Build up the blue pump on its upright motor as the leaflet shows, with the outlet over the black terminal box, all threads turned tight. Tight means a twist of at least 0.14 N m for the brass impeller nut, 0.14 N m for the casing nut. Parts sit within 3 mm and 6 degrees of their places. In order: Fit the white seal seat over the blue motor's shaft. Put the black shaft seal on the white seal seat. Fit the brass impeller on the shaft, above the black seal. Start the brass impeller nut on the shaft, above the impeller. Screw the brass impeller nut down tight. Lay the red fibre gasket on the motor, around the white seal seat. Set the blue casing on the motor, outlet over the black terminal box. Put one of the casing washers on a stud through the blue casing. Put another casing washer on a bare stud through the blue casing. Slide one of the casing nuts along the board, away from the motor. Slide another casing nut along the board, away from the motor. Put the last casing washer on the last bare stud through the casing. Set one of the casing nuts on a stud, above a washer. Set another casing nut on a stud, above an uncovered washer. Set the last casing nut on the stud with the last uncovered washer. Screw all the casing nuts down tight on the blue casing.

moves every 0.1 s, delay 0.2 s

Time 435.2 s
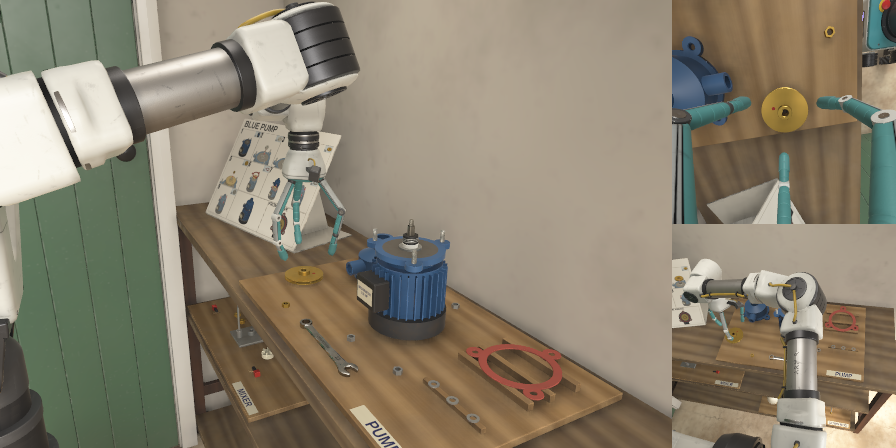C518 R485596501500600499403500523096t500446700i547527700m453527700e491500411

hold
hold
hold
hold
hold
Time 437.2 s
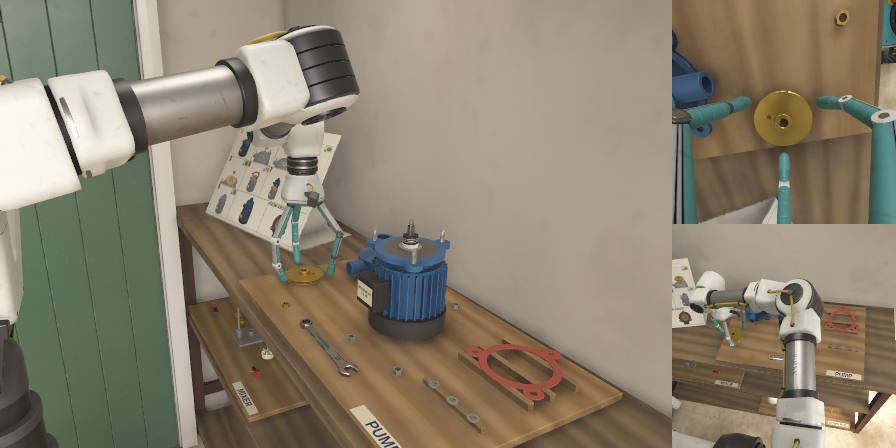C518 R484607501500600500403500523096t500446700i547527700m453527700e491507413

hold
Rt500505500i496497500m504497500
hold
Rt500505500i496497500m504497500
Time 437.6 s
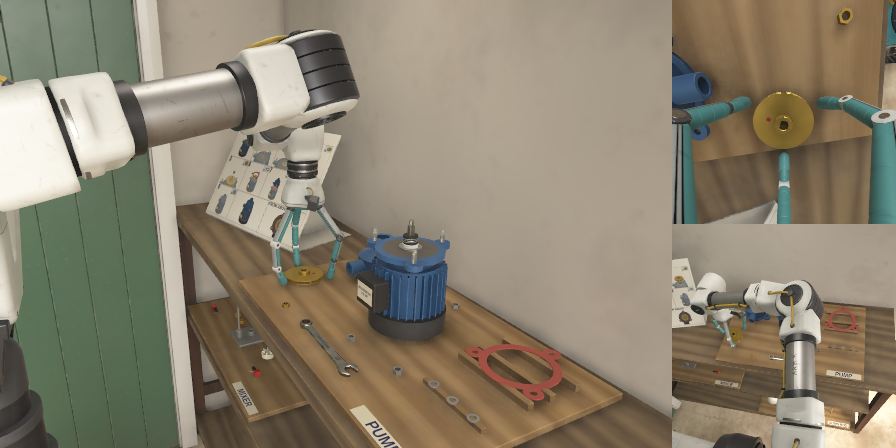C518 R484609501500600500403500523095t500446700i546527699m454527700e491508413

Rt500505500i496497500m504498500
R499500501t500505500i496497500m504498500
Rt500505500i496498500m504498500
Rt500505500i495498500m504498500
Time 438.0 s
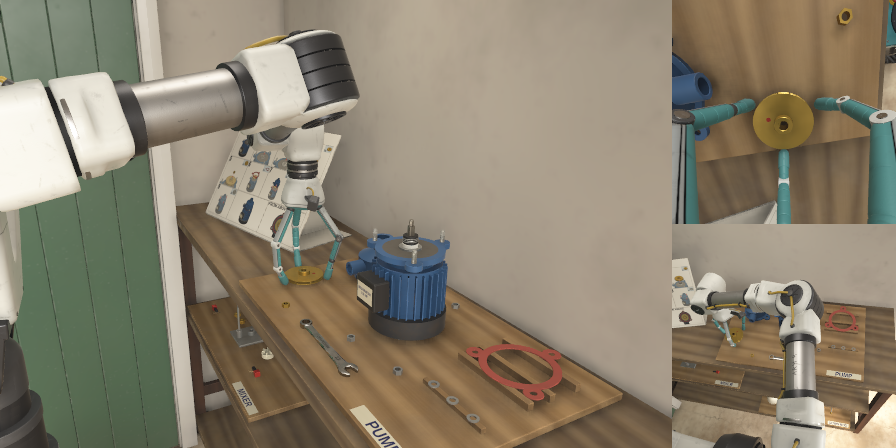C518 R484609501500600500403500523084t500452699i543525699m459523700e491508413

Rt500505500m501500500
Rt500500499i496498500
Rt500499500i496497500
Rt500506500i493496500m507495499
Rt500518498i479488497m521487496
Rt500528494i467481492m534480491
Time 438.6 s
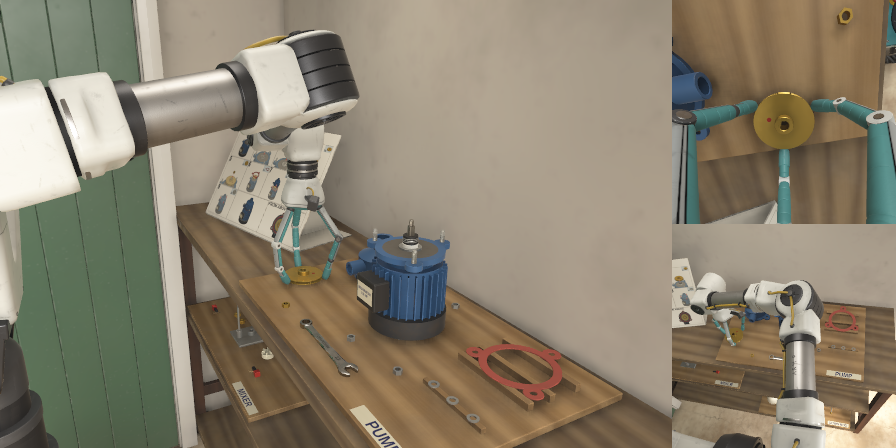C518 R484609501500600500403500523078t500455699i539523699m461523700e491508413

Rt500529493i464479490m538478489
Rt500527494
Rm538477488
hold
Rm539478488
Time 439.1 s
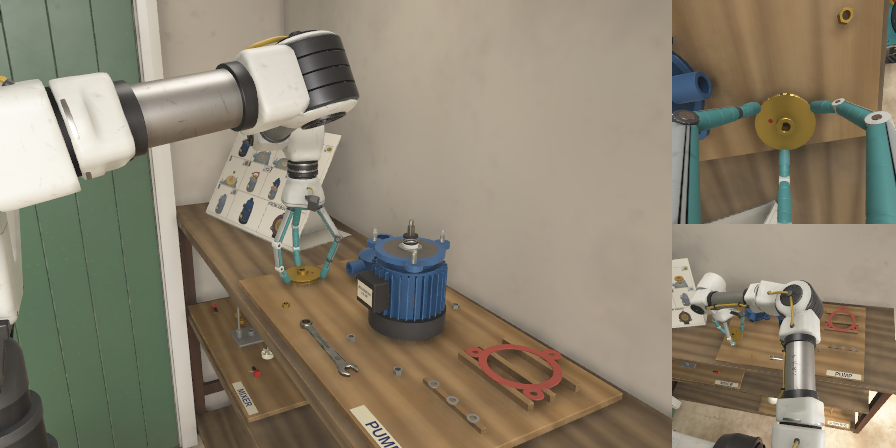C518 R484609501499600500403500523073t500460699i537522699m462523699e491508413

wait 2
R499489500
R500478498500502499500e499487498
R505464494500506499500i463479490m538478489e501477490
R511457487500510499500
R520451478500516500500
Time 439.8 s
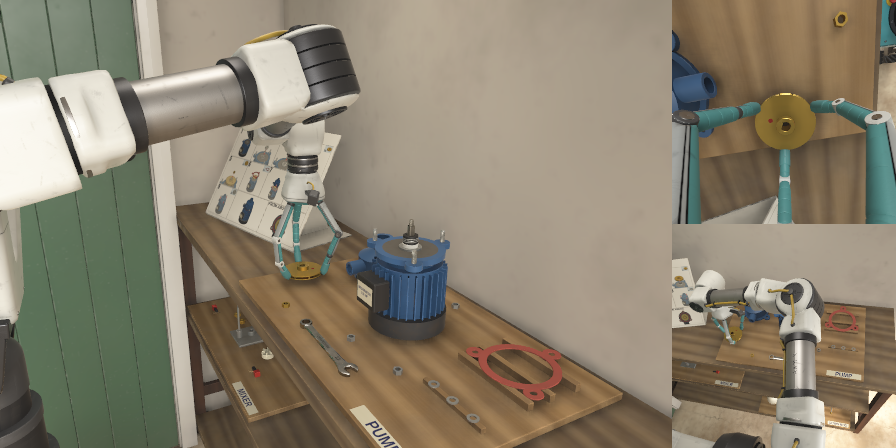C518 R485604501500600500403500524073t500460699i538522699m463523699e491506413

R529448471500521500500e510470468
R534447465500527500500e509467463
R537448461500530500500e508468459
R539450459500532500500e507472460
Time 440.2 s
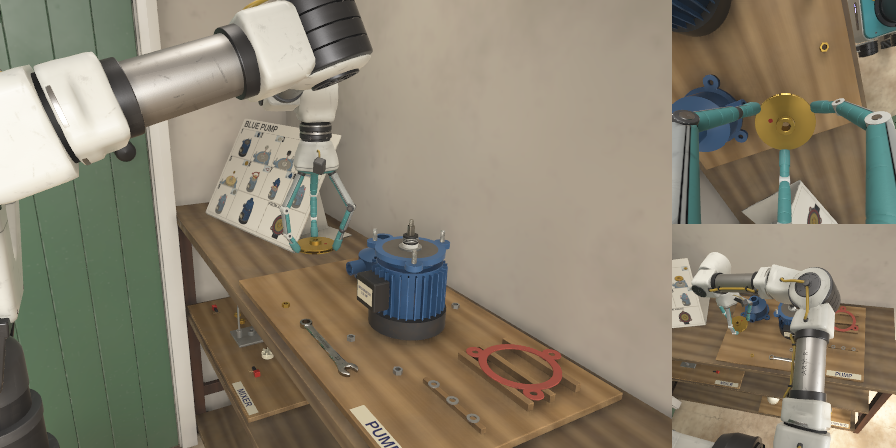C518 R493587492500600500410500544073t500460699i537523699m462523699e494495404

R540452458500532500500t500525494i463480489m538479489e504473460
R541454458499533500500e502477462
R541455458499532500500e500479463
R541458457499529500500e500483466
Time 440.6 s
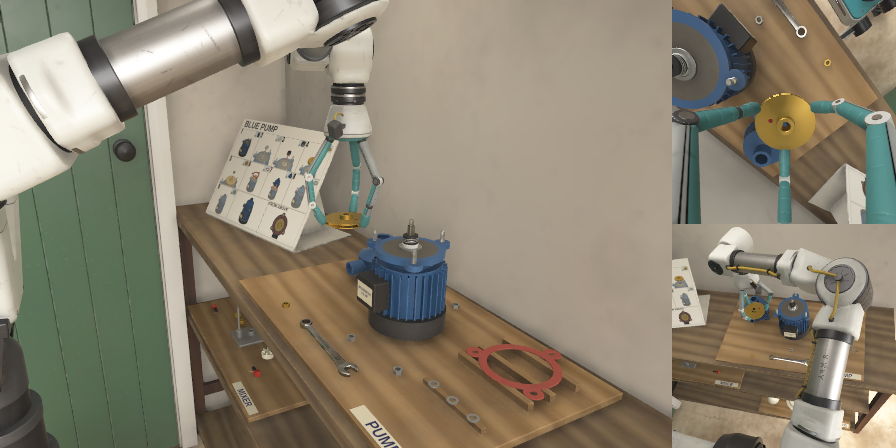C518 R508570477500600500435500576073t500460698i537523699m462523699e496484388

R540464458499526500500e500487468
R537475461500521500500e502493472
R532487467500516500500t500525495i462480489m538480489e503499477
R521503478499510499500e503503486
